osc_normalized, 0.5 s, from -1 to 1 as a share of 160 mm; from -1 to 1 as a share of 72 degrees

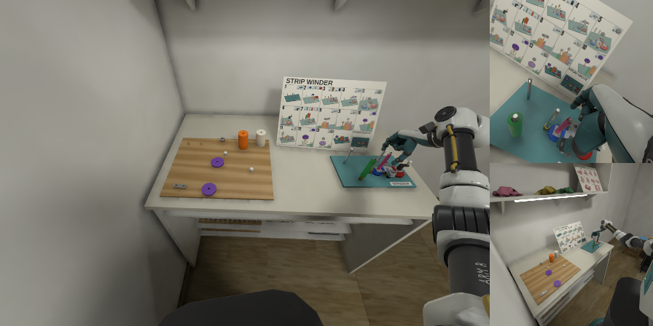R 528 -621 112, 4 22 -97, 99 -14 1, 38, tips 15 11 125, 15 83 126, 6 44 73, -10 40 64, -22 40 57. Base. Head -8 43. Camera 101 -18 598, 68 -10 -72, -14 -99 0

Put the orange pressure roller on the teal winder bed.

[0.008, 0.014, 0.191, 0.000, 0.000, 0.000, 0.22, 0.000, 0.000, 0.000, 0.000, 0.000, 0.000, 0.000, 0.000, 0.000, 0.001, -0.001, 0.011, 0.005, -0.006, 0.008, 0.000, 0.000, 0.000, 0.000, 0.000]
